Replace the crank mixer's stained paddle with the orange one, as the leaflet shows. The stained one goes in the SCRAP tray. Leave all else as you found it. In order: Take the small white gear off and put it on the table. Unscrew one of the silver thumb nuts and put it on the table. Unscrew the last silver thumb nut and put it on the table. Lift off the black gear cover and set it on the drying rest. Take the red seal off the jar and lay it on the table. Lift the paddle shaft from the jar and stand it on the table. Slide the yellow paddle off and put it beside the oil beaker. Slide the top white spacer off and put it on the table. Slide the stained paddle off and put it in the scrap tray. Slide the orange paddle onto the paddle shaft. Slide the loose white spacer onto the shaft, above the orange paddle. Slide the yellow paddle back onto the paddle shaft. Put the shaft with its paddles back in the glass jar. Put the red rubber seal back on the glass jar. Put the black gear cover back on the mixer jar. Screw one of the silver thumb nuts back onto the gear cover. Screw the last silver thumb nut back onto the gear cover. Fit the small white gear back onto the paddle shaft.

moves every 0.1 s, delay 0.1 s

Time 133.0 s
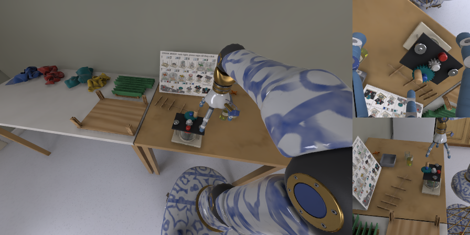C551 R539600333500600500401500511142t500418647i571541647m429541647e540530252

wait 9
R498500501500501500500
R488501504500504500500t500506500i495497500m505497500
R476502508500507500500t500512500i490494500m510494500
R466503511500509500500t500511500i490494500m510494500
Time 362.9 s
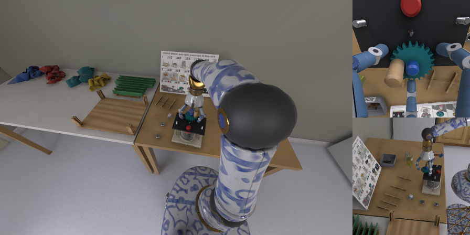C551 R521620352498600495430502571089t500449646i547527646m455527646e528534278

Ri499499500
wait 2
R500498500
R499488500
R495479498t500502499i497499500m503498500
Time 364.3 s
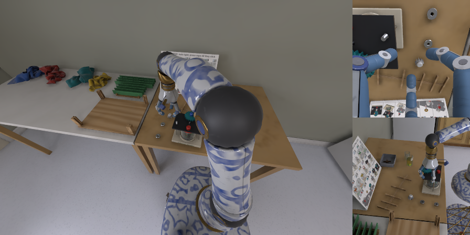C551 R486615355500600497427502568052t500466646i530517646m471517646e514539283

R480545518502498501500t500504499i495497499m504498499
R490552511502498500500t500509498i490494497m510494497
R498549504502498500500t500499501i500500501m499500501
R501543501t500505499i494497498m506496498
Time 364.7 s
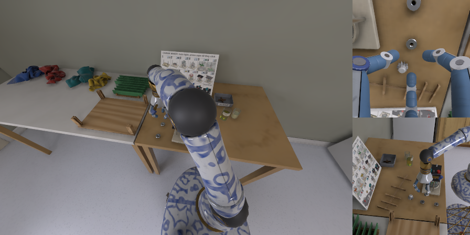C551 R478634361501600498425502566034t500473645i521512644m479512644e506546291

R502526500502499501500t500496502i506503503m494503503
hold
R501500500i505503502m495503502
hold
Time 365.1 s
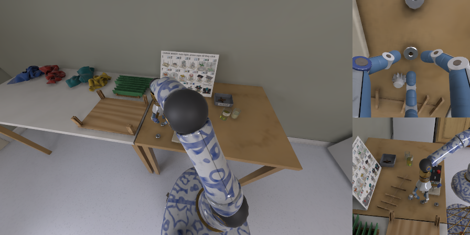C551 R479643361500600500424500565041t500471646i525514647m475514647e505547292

R500502500t500502500i498499500m502499500
R501511500t500504499i494496498m506497498
R501521500t500502500i498499500m502499500
R500521500
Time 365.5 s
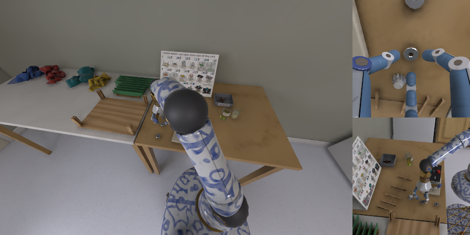C551 R479646361500600500424500565037t500473646i523513646m477513646e504548294

R500515499
R501507499
hold
hold
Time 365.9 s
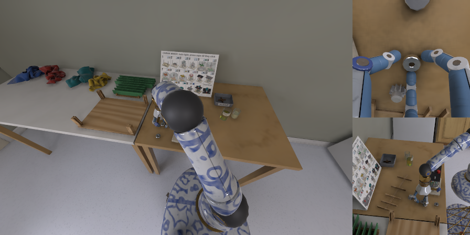C551 R479652361500600500424500565038t500472647i523513647m477513647e503549295

Rt500503500i497499500m502499500
Rt500505500i495497500m504498500
Rt500505500
Rt500505500i495497500m504497500
Rt500505500i495497500m504497500
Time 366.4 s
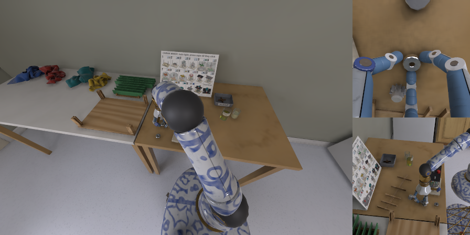C551 R479652361500600500424500565029t500477647i519511647m480512647e503549295

R500500500t500505500i495497500m504497500
Rt500501500i498499500m501500500
Rt500507497i491495495m508496496
Rt500513493i484490490m516491491
